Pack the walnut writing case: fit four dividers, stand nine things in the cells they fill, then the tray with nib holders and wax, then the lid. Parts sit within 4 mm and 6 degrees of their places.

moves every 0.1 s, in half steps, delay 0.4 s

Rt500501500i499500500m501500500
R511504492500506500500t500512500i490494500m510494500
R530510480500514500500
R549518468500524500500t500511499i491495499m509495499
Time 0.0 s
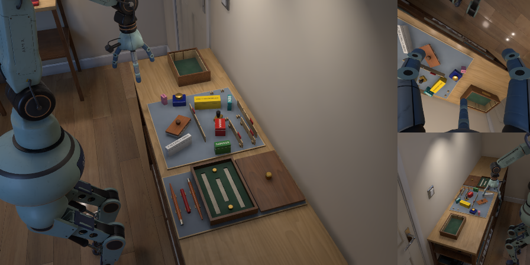C542 R432678537501600500472500596142t500418647i571541647m429541647e375574484

R566524459500532500500t500507499i491495499m509495499
R577526453500536500500t500506500i490495500m510495500
R578526450500538500500t500505500i490494500m510494500
R577528449499538498500t500506500i489494500m511494500
R577528449499538498500t500507500i490494500m510494500
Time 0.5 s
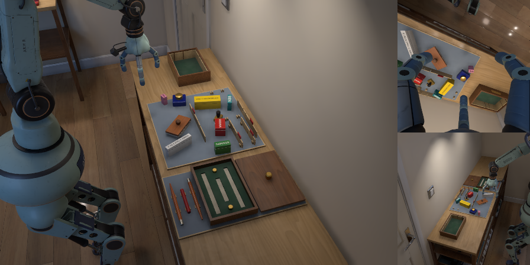C542 R440681531500600500485500599122t500431647i560534647m440534647e378575486

R580526449499538498500t500508500i490494500m510494500
R578526450499538498500t500508500i490494500m510494500
R576528451499538498500t500508500i490494500m510494500
R576528451499536498500t500509500i490494500m510494500
R580528449497536499500t500510500i490494500m510494500
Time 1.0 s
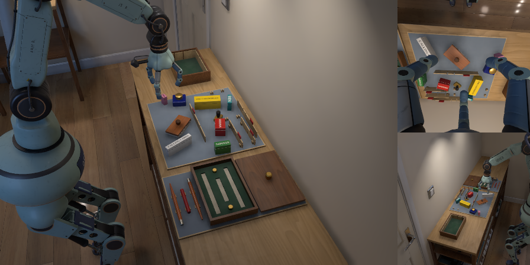C542 R462688517500600501520499598092t500441646i544526647m456526647e391579489

R578526450499538498500t500512500i490494500m510494500
R578528450499538498500t500512500i489494500m511494500
R578526450499538498500t500512500i489494500m511494500
R578528450499538498500t500512500i489494500m511494500
R576528451500536500500t500512500i495497500m505497500
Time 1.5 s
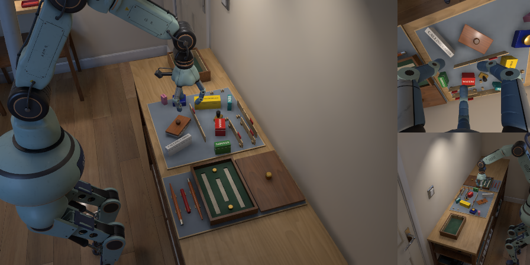C542 R483696504500600500553500585060t500455647i530517647m470517647e407587489

R578528450500538500500t500512500i495497500m505497500
R578526450499538498500t500509500i499499500m501499500
R578526450499536498500t500507497i487492494m513492494
R578528450499536498500t500504500i499499500m501499500
R569526455499534498500t500509496i489493494m511493494
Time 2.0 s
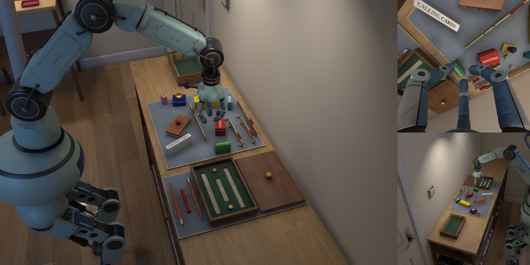C542 R504703490499600500579500561028t500474647i517510647m483510647e424600486

R556520464499526498500t500516493i482490488m518490488
R534512478499516498500t500499501i504503502m496503502
R513504491t500494504
hold
hold
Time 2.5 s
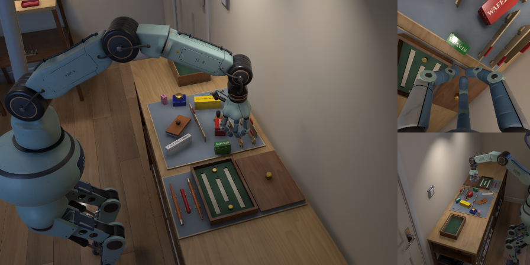C542 R525710476499600500595500530000t500489643i506502642m494502642e442623479

hold
R501494502
R503478501e500476500
R503460501e503452501
R505448502e503436501
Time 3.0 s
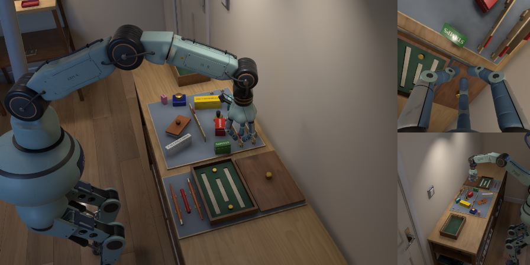C542 R527711475500600500596500527016t500484647i514508647m486508647e443625478

R505446502500500500500e503436501
R503444501e503434501
R499454498e504436500
R497470499e506438499
R495488498e509446500
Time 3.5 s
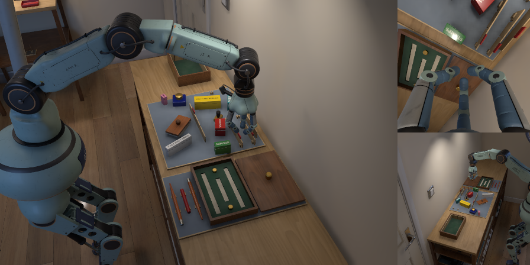C542 R528701475500600500596500527017t500483647i514508647m486508647e443617478

R495504498e506472499
R495508498
hold
hold
R503494501500500500500
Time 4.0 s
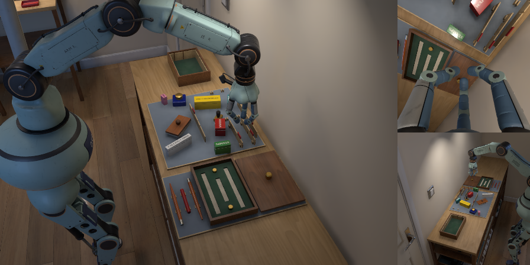C542 R528692475501600500596499527017t500483647i514508647m486508647e445598478

B501501500
B503505500
B505512500
B508519501
B511525501
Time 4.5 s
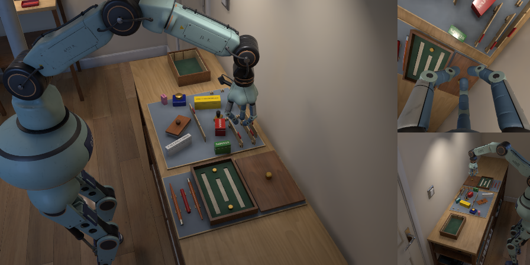C542 R527693475500600500596500527017t500483647i514508647m486508647e445599478

B514529501
B515532501
B515533501
B515533501
B514531501
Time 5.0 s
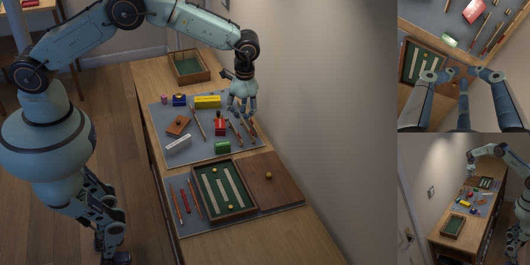C542 R528693485500600500596500527017t500483647i514508647m486508647e446599487

B512527501
B510522501
B508516501
B505510500
hold
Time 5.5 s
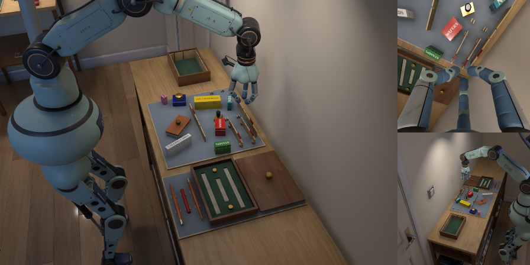C542 R531693507500600500596500528017t500483647i514508647m486508647e449599509

hold
R506518499501500497500 B500500500
R516540505
R525560514502500495500
R530572514503500492500
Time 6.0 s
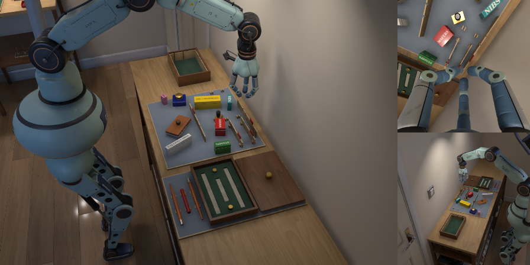C542 R532693512500600500596500528017t500483647i514508647m486508647e450599515

R530578509503500492500
R530576509503500492500
R523568510503500492500
R517552507
R508528503
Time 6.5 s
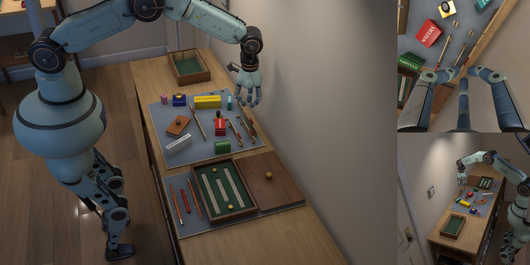C542 R538707514504600501596496528017t500483647i514508647m486508647e455607516

hold
hold
hold
R498512492499500498500
R496526484
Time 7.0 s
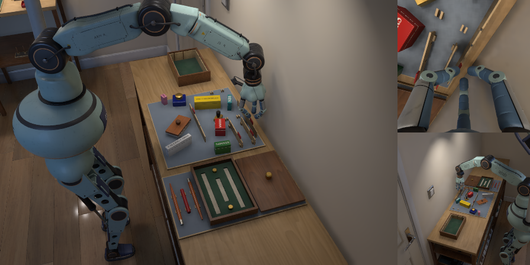C542 R542721516508600503596491528017t500483647i514508647m486508647e459619516

R496532488499500498500
R500530496
R499520498
hold
hold
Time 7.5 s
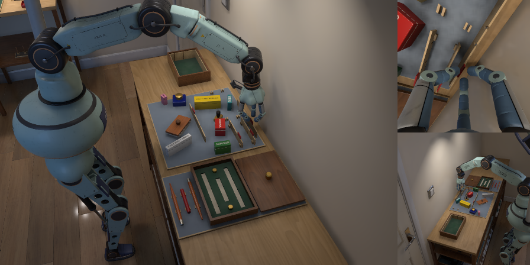C542 R542724514509600502596491528017t500483647i514508647m486508647e459620515

hold
Rt500505500i496497500m504497500
hold
Rt500505500i496497500m504497500
Rt500505500i495497500m505497500
Rt500505500i495497500m505497500
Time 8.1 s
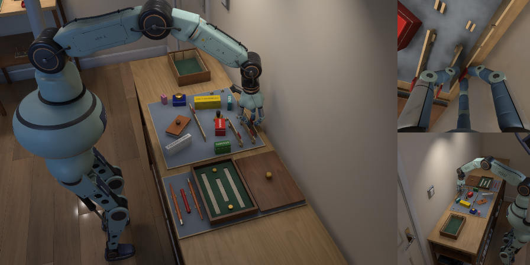C542 R542727514510599502596490528016t500484647i514508647m486508647e460622515

Rt500500499i495497500m501500500
Rt500503499i498498499m502498499
Rt500507497i494496496m506495496
Rt500511495i490494493m511493493
Rt500512494i488492491m513492491
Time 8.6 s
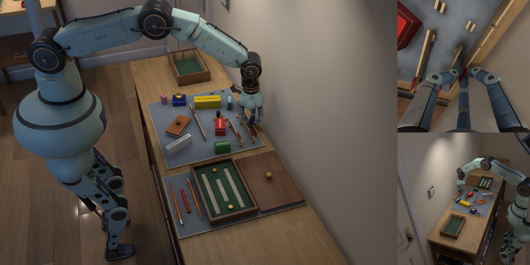C542 R542727514510599502596490528005t500489648i508506648m492506648e460622515

Ri489492492m512492492
hold
Ri490492493
hold
hold
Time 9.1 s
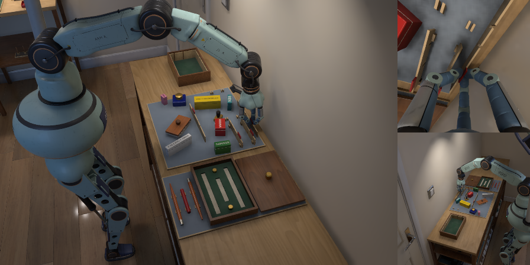C542 R542727514510599502596490528000t500491647i506505646m494505646e460622515

R500480500
R498458501
R496446500
R494446501
R489446510
R482456525
R468472551
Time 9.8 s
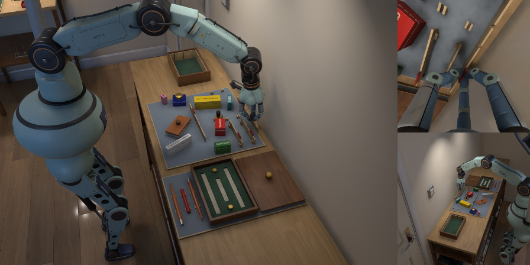C542 R541720514510599502596490528000t500490647i506505646m494505646e458616515

R453488574i491493494
R444496588
R442498591
R442500591
R442500593
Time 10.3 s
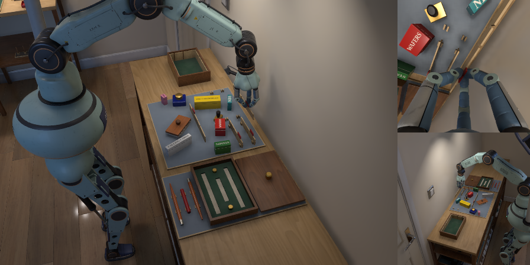C542 R536711522510599502596490528000t500491647i506505646m494505646e454607518

R443500590501498502500
R443500590
R443500590
R442498591
R443500590
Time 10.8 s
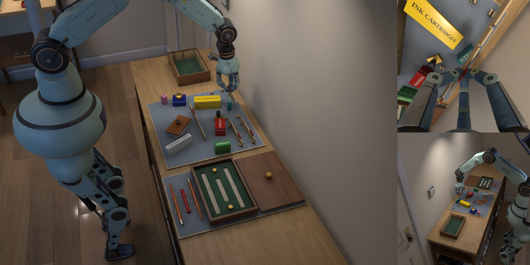C542 R518710550510599502595490528000t500491647i506505646m494505646e445594533

R443500590t500512494
R443500590
R444500592
R443500590i492492495
R442500591
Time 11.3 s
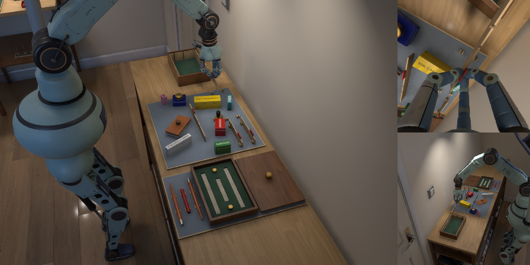C542 R504710572510599502595490529000t500491647i506505646m494505646e439590544

R443502590
R447504584
R458512567499498503500
R472520546
R485516524
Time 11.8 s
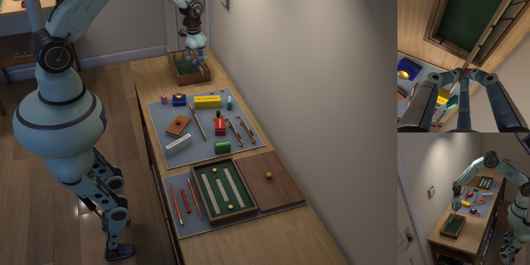C542 R488710598510599502595490529001t500491647i506505647m494505646e431589556

R495506507502500499500
hold
hold
R507502501501504515500i492493495m512492492
R512504505503506528500
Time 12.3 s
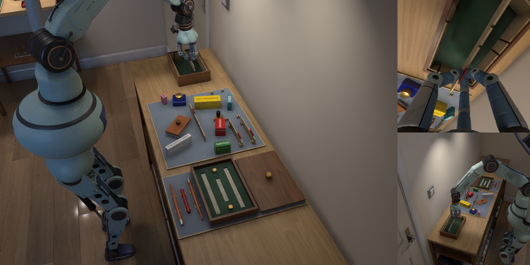C542 R480714611509600502595491529001t500491647i506505647m494505646e427593565

R509506504504504521500
R504504500504500507500
R499508498505500502500
R499510498
R502508499
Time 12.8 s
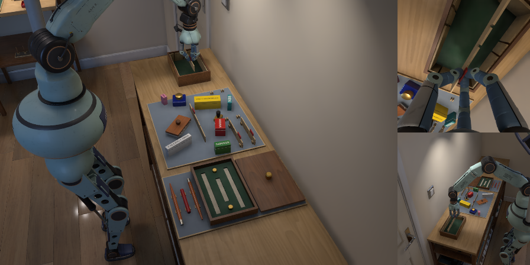C542 R481714612497600503596502526000t500491647i506505647m494505646e431596565

R501504502497500499500
R500502500
R499500498497500499500
R500502500496500497500
R499504503496500497500
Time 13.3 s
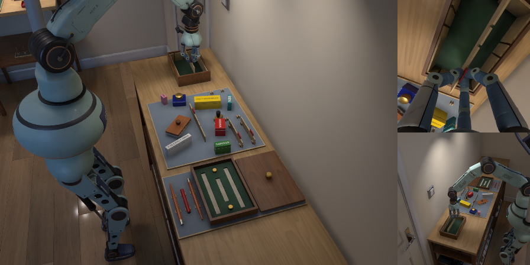C542 R481716611496600506596502527000t500491647i506505647m494505646e432598565

R499502503495500498500
R499500503495498498500
R499504503496500500500
R500506500498500501500
R501508497503500501500
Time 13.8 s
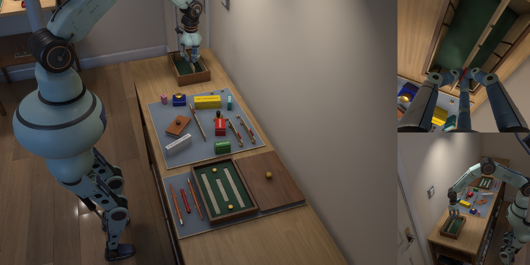C542 R481717612497600502596502526000t500491647i506505647m494505646e432598566

R501506497505500502500i493493495m513491491
hold
hold
R500502500
R500504500
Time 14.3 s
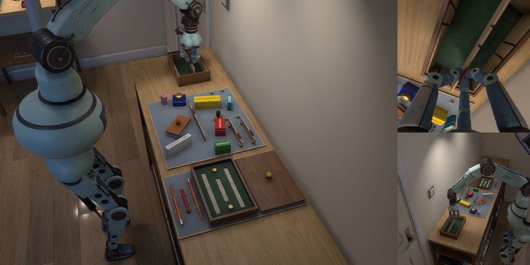C542 R481718612497600502596502527000t500491647i506505647m494505646e432600567

hold
hold
hold
R502506499502500499500
R501514497
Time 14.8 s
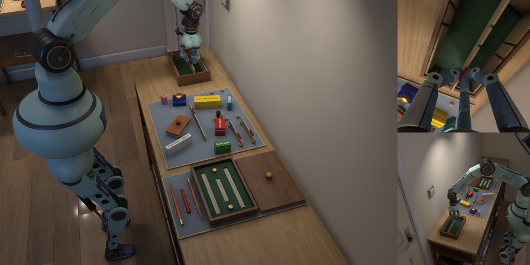C542 R481719612497600502596503527000t500491647i507505647m495505646e433600567

R501522497
R500524500
R500524500
R500524500
R502524499
R502522499i488492492m511492493
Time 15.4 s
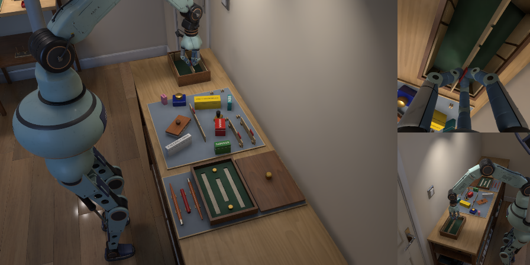C542 R481722611497600503596502527000t500491647i507505647m495505646e434602567

R500514500t501512493m510492493
Rt501512493
Rt501512493
Rt501512494
Rt500509496i491494495m508494495
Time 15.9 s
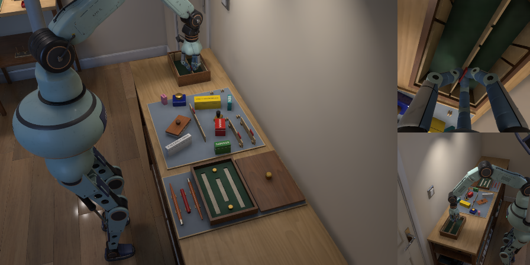C542 R481728611497600503596502527000t500491647i506505647m495505646e435605568

Rt500503498i497498498m503498498
Rt500499500i501501500m499501500
Rt500497500i503502500m497502500
Rt500495500i504502500m496502500
Rt500495499i505502500m495502500
Rt500497499m495501500
Rt500499500
R500498500
R500490500i501500500
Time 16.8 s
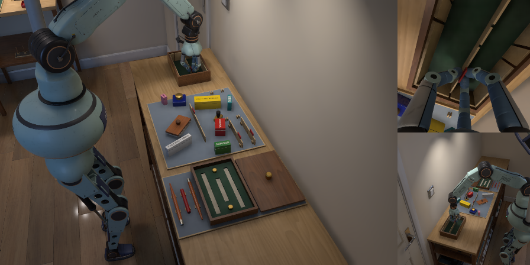C542 R481728611497600503596502527008t500486647i509507646m491507646e435606568

R500480500m499500501
R500468500
R500460500
R500472500
hold
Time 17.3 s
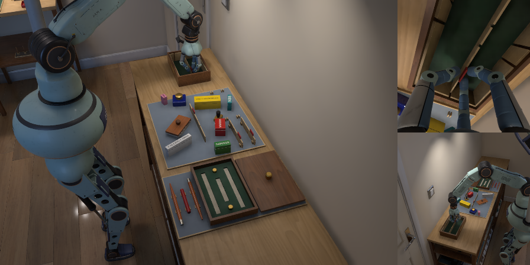C542 R481728611497600503596502527014t500484647i512508647m487508646e435605568

R500500500
hold
R501498497t500497500i503501500m497501500
R501488479
R502480456
R503484428499500498500
